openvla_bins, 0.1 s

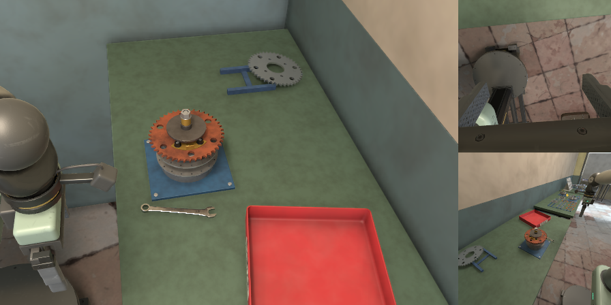R -243 134 628, -4 69 73, 22 72 -66, 110. Camera 777, 4 -69 -73

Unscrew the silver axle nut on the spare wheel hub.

129 124 128 128 129 129 255
